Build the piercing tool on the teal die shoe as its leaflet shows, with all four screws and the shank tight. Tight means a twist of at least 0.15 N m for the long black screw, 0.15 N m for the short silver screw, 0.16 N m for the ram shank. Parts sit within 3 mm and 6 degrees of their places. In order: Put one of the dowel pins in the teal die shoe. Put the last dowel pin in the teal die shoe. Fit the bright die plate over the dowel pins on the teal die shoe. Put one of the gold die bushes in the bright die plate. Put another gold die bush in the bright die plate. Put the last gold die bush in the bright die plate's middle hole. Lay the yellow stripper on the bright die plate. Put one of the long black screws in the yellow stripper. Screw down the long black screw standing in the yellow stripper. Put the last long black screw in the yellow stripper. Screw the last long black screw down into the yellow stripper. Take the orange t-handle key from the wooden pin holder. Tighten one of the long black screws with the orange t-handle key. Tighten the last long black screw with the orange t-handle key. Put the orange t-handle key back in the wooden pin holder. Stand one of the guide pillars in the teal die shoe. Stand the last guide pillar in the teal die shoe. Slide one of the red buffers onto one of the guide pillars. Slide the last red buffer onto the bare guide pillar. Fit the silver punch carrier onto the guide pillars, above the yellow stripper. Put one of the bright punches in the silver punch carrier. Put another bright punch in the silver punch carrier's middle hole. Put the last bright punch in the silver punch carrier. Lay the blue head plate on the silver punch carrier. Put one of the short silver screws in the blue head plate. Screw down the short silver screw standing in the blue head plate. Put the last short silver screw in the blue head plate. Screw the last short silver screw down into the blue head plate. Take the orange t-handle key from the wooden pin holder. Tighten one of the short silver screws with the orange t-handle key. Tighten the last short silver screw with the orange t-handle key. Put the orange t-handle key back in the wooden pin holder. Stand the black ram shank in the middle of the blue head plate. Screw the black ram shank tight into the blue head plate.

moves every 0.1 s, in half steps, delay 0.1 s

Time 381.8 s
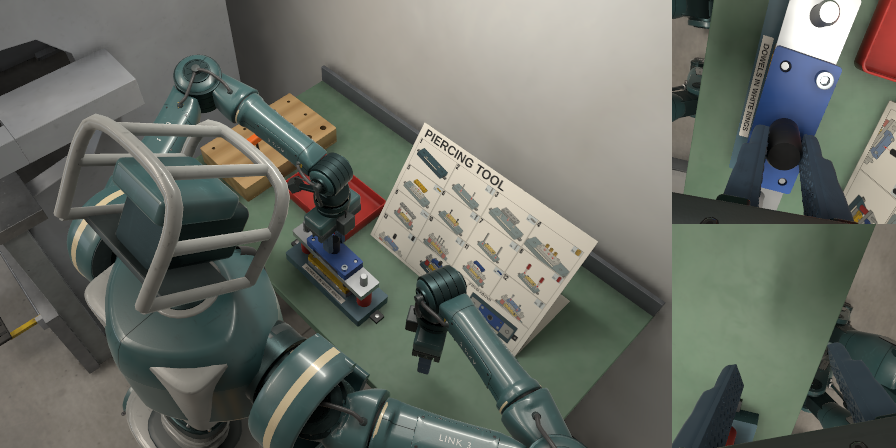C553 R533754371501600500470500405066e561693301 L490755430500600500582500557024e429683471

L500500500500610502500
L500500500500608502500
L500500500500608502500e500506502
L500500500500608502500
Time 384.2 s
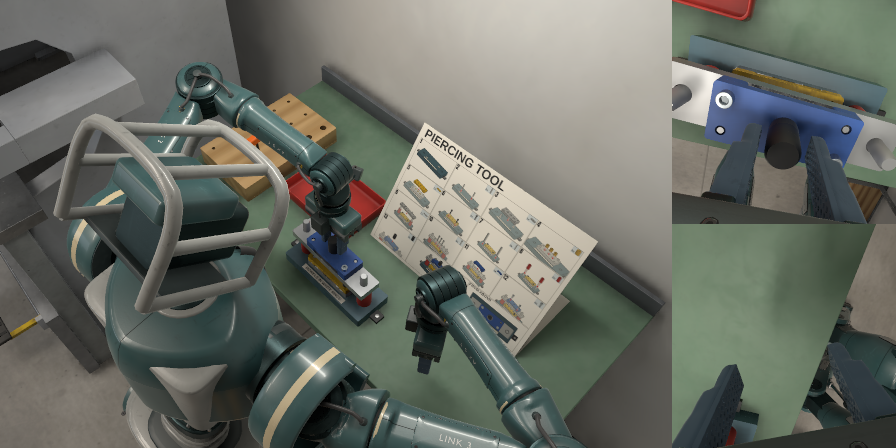C553 R533754371501600500470500405066e561693301 L490755430500600500584500445035e429687472

L500500500500392500500
L500502500500392500500e500486496
L500500500500392500500
L500498500500392500500
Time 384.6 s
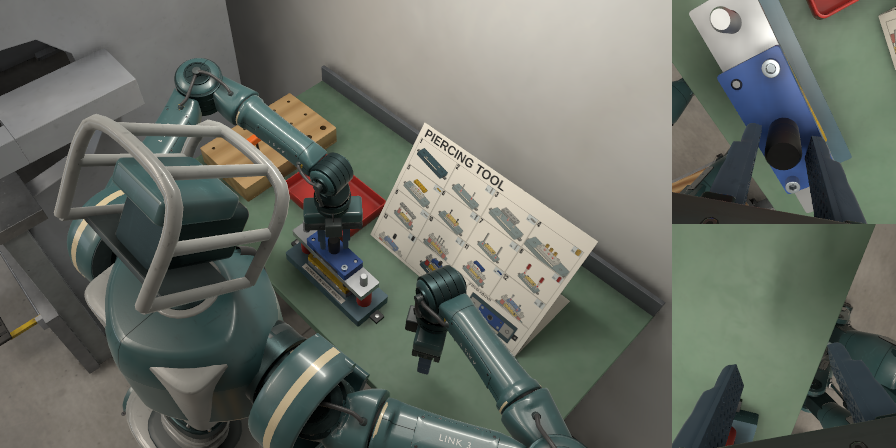C553 R533754371501600500470500405066e561693301 L490755430500600500597500525035e429684471

L500500500500392500500
L500500500502392500500
L500500500502392500500e503480494
L500500500500392500500
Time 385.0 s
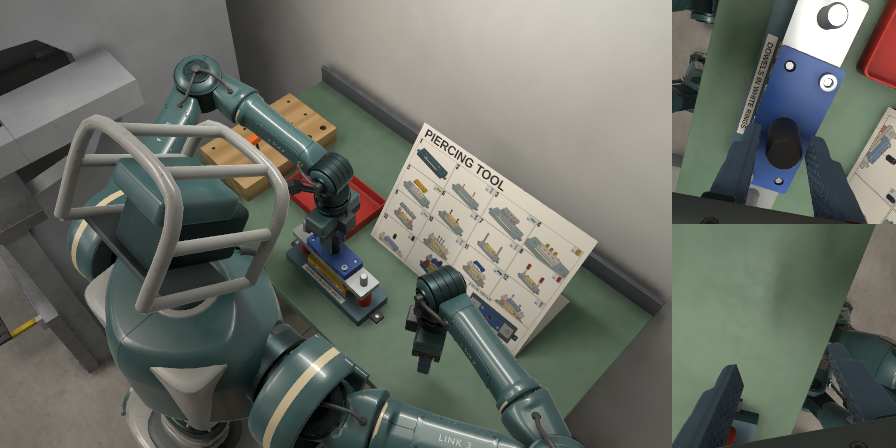C553 R533754371501600500470500405066e561693301 L490755430500600500547500588035e430681470

L500500500500392500500
L500500502502392498500
L500500500502392500500e501480494
L500500500500392500500
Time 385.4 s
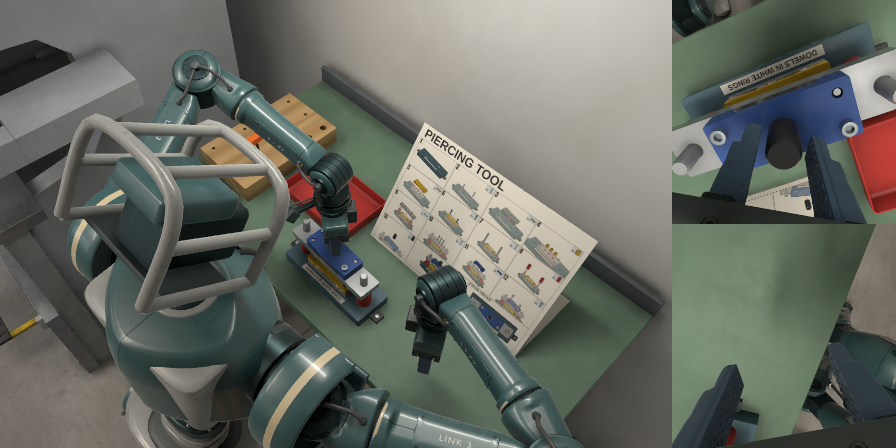C553 R533754371501600500470500405066e561693301 L490755430500600500467499594035e430678469

L500500500500392500500
L500500500500392500500
L500500500500392500500e503478490
L500500500500392500500
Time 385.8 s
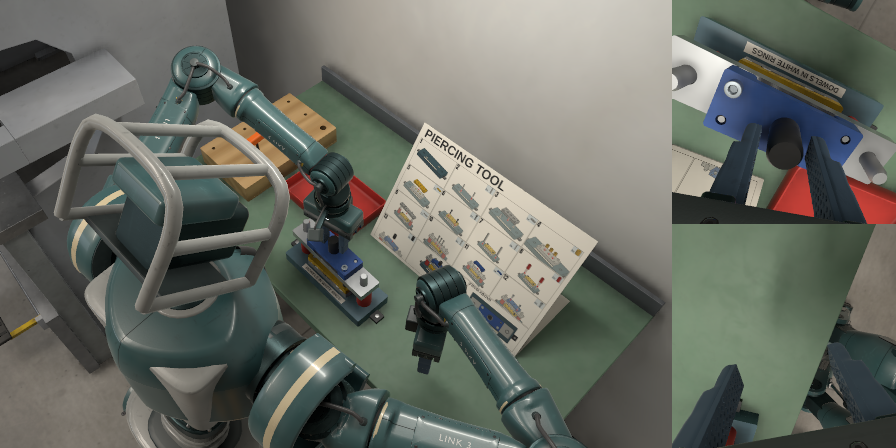C553 R533754371501600500470500405066e561693301 L490755430499600500408499539035e431674467

L500500500502392500500
L500500500500392500500
L500500500500392500500
L500500500500398500500
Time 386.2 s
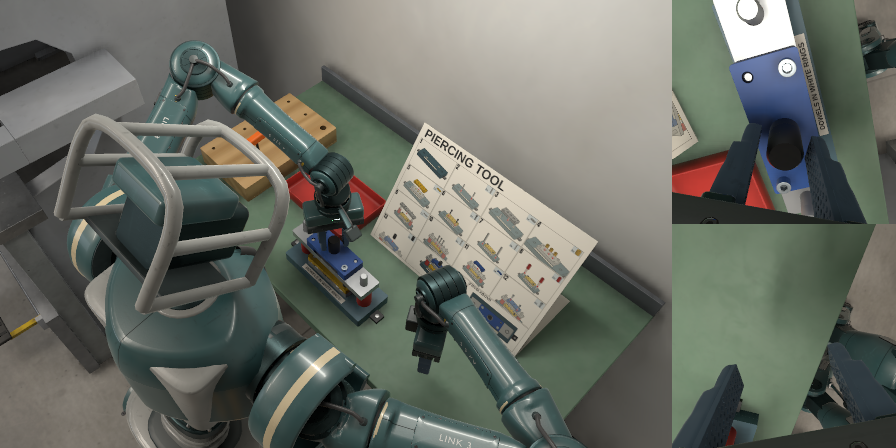C553 R533754371501600500470500405066e561693301 L490755430499600500409499458035e431670465

L500500500502438500500
L500500500500480500500
hold
L500500500500500500465
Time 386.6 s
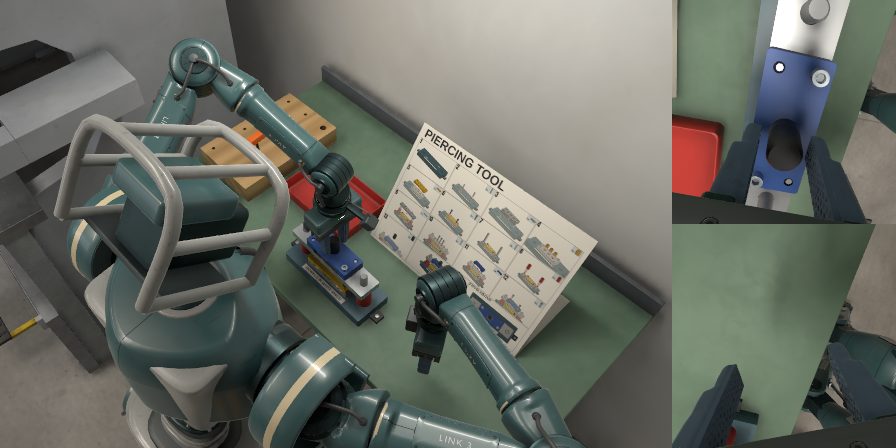C553 R533754371501600500470500405066e561693301 L490755430499600500424499435035e432668464

hold
hold
hold
hold
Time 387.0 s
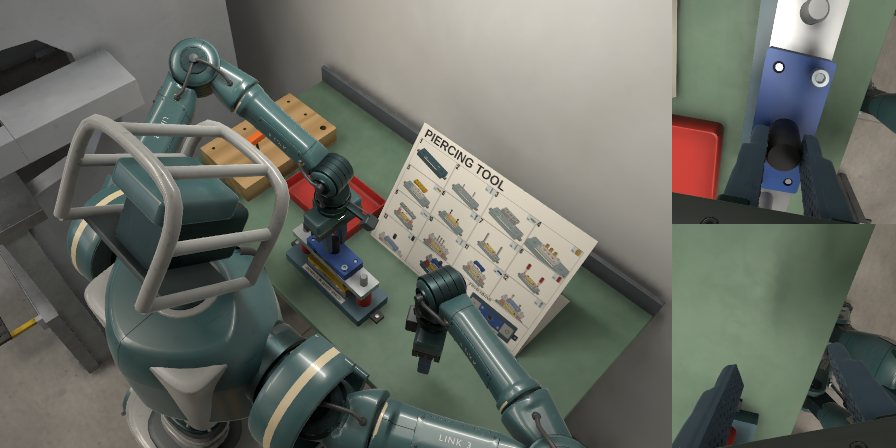C553 R533754371501600500470500405066e561693301 L490755430499600500424500435024e432668464

hold
L500500502500546500500
L500500502500592500500e495514510
L500500500500608500500
L500500500500608500500
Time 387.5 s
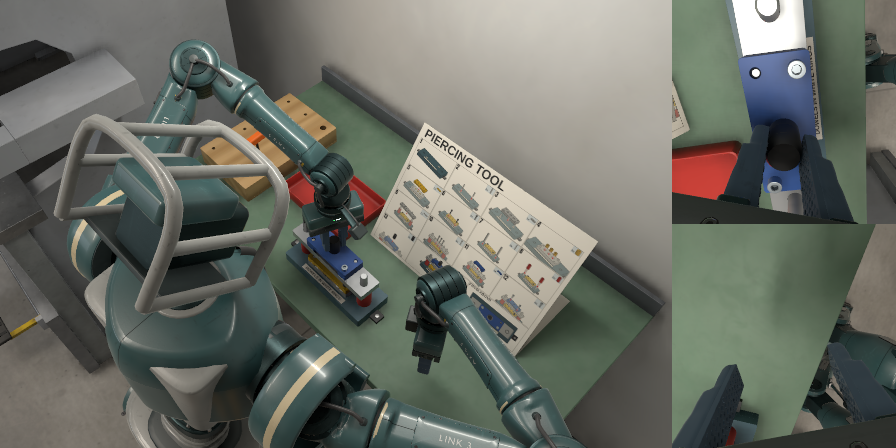C553 R533754371501600500470500405066e561693301 L490755430500600500401500484024e431671466

L500500500500608500500
L500500500500608500500
L500500500500608500500
L500500500500608502500e500510504
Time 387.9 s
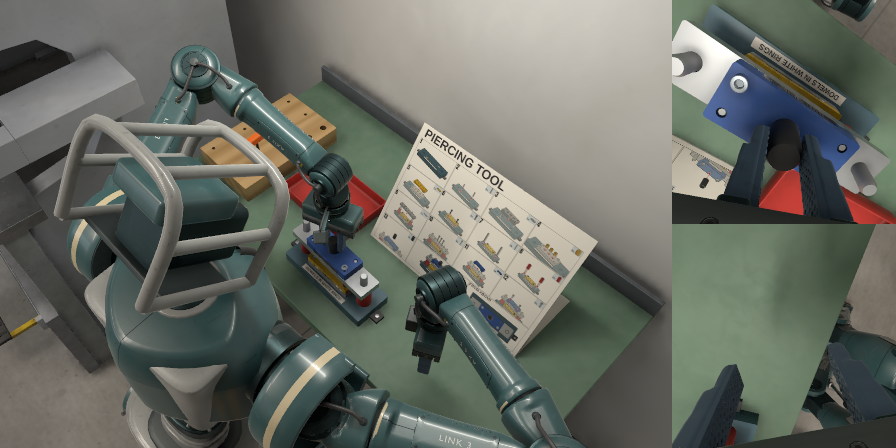C553 R533754371501600500470500405066e561693301 L490755430500600500422500562024e430676468

L500500500500608502500
L500500500500608502500
L502500500500608500500
L502500500500608500500
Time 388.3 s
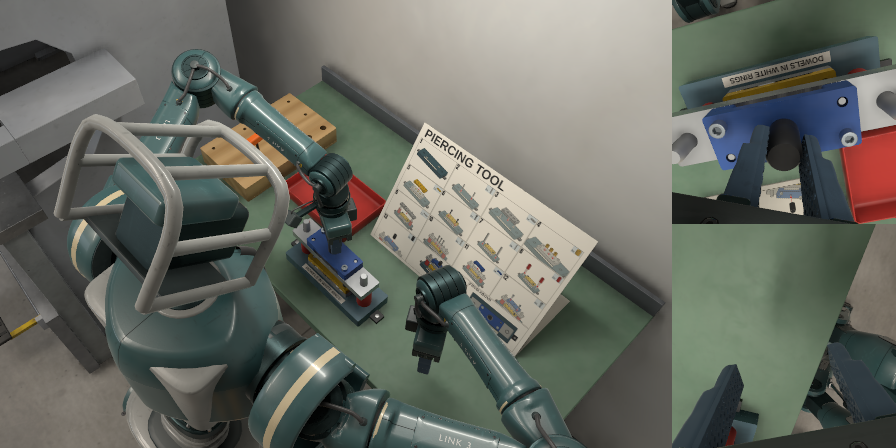C553 R533754371501600500470500405066e561693301 L490756430500600500493500600024e430679470

L502500500500608500500
L500500500500608500500e500508502
L500500498500610500500
L500500498500610500500
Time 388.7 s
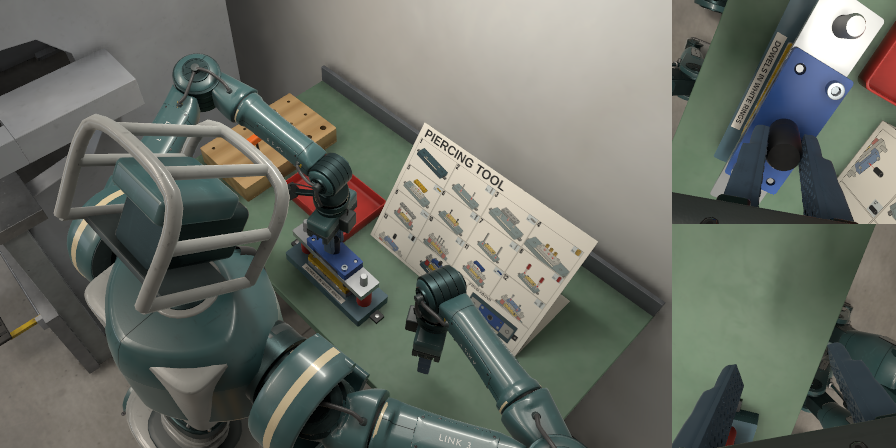C553 R533754371501600500470500405066e561693301 L490756430500600500569500572024e429682471

L500500498500608502500
L500500498500608502500
L500500498500608500500e500508502
L500500498500608500500
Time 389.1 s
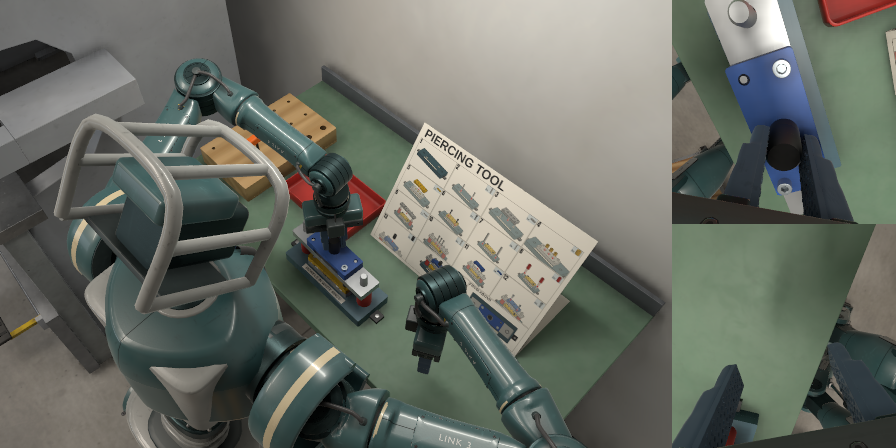C553 R533754371501600500470500405066e561693301 L490756431500600500600500498024e429685472

L500500498500608502500
L500500498500608502500
L500500498500608502500e502504500
L500500498500608502500
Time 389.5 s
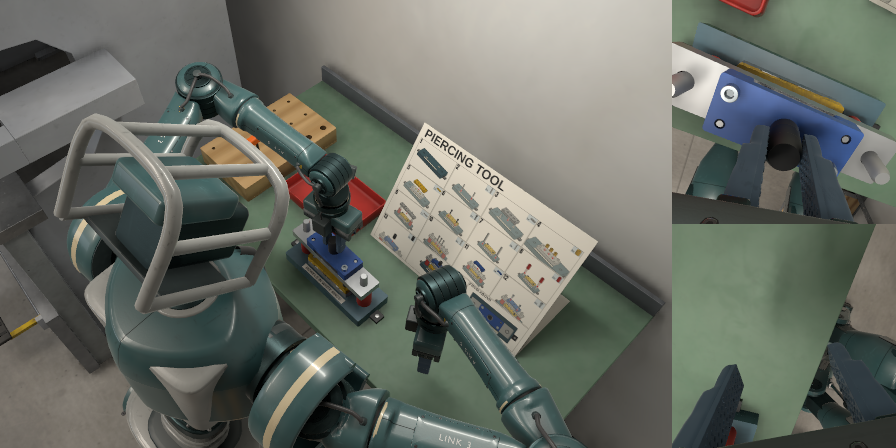C553 R533754371501600500470500405066e561693301 L490756431500600500566500425024e429688472

L500500498500608502500
L500500498500608502500
L500500498500610500500
L500498498500602500511e500502500
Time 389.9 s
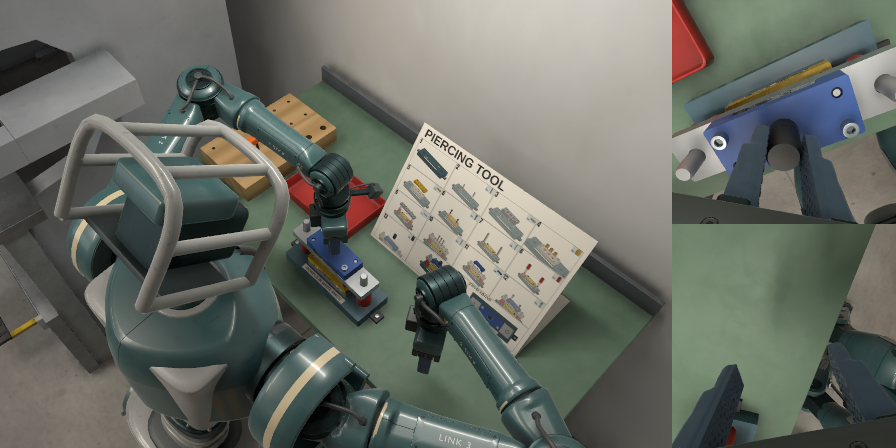C553 R533754371501600500470500405066e561693301 L490756430500600500488500401024e429690472

L500498498500562500500
L500498498500520500500
hold
hold
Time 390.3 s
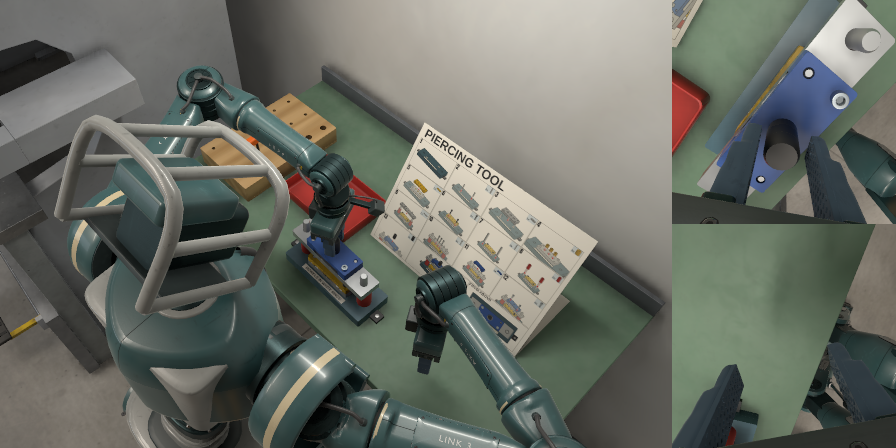C553 R533754371501600500470500405066e561693300 L490755430500600500462500408035e429690472

L500502502500500500500
hold
L500500500
hold
L500500500500492500500
L500500500500454500500
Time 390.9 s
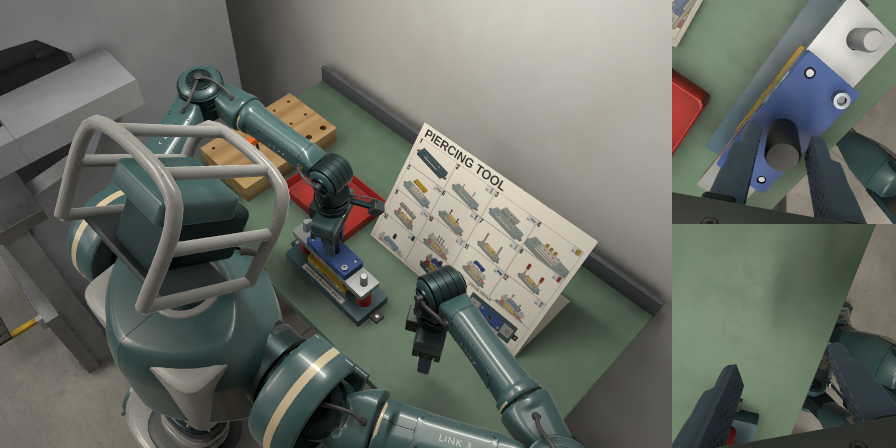C553 R533754371501600500470500405066e561693301 L490756430500600500462500407035e429690472

L500500500500414500500
L500500500500396500500
L500500500500392500500e500488498
L500500500500392500500
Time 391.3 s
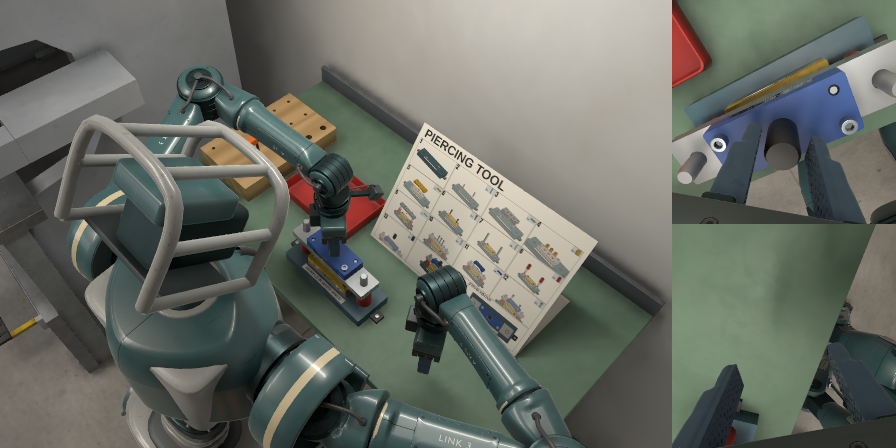C553 R533754371501600500470500405066e561693301 L490756430500600500526500403035e429689472

L500500500500392500500
L500500500500392500500
L500500500500392500500e500488498
L500500500500392500500
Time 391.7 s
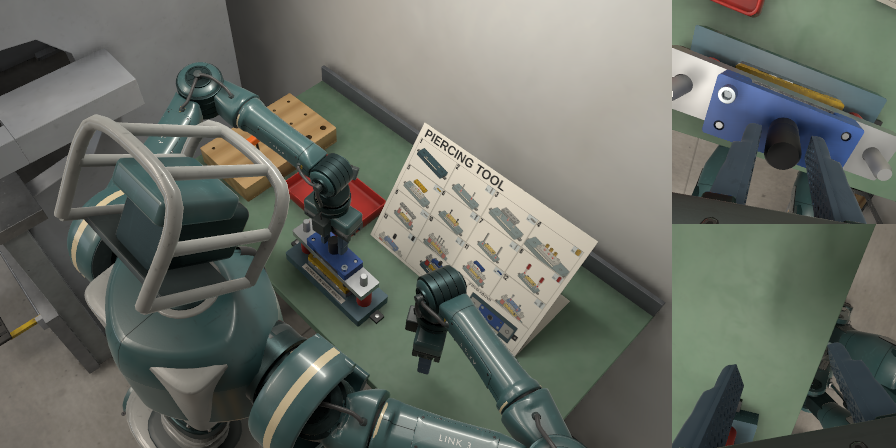C553 R533754371501600500470500405066e561693301 L490756430500600500589500454035e429687472

L500500500500392500500
L500500500500392500500e498486498
L500500500500392498500
L500500500500392500500
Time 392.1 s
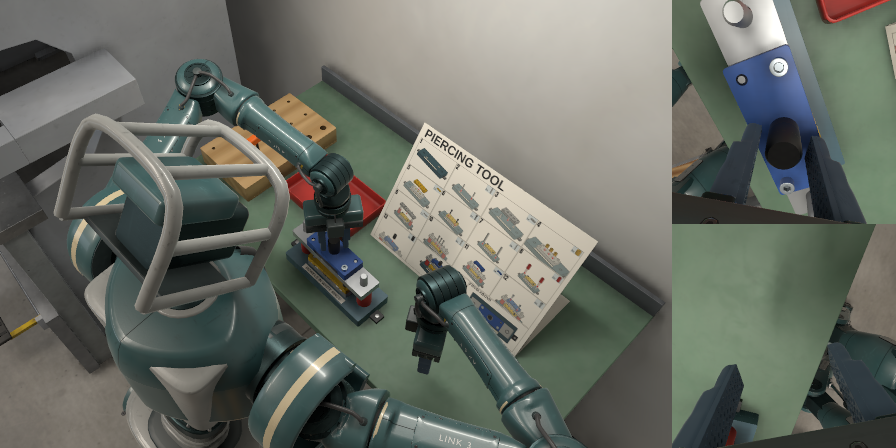C553 R533754371501600500470500405066e561693301 L490756430500600500594500534035e429684471

L500500500500392500500
L500500500500392500500e503482494
L500500500500392500500
L500500500502392500500
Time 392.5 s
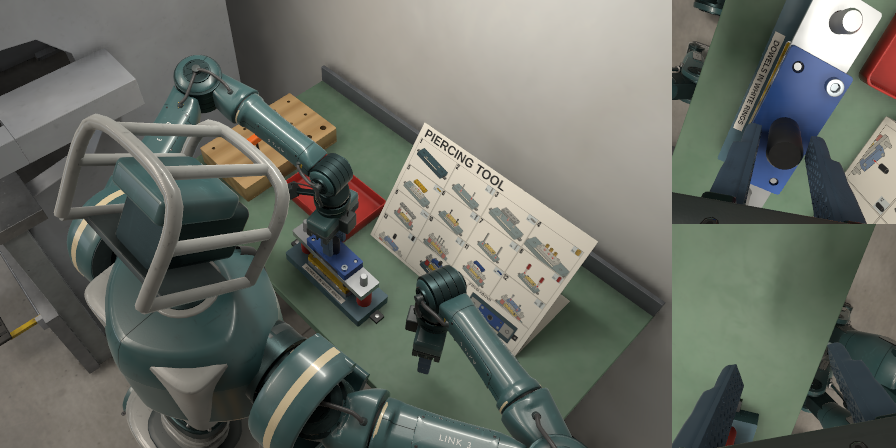C553 R533754371501600500470500405066e561693301 L490756430500600500538500593035e430681470

L500500502502392500500
L500500502500392500500
L500500500500390500500e503482492
L500500500500392500500
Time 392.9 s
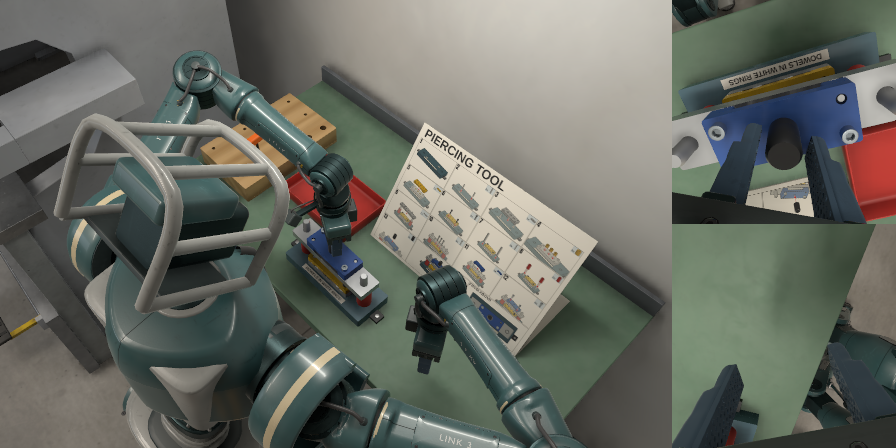C553 R533754371501600500470500405066e561693301 L490756430500600500457500590035e430678469

L500498500500392500500
L500500500500392500500
L500500500502392500500e505476488
L500500500502392500500
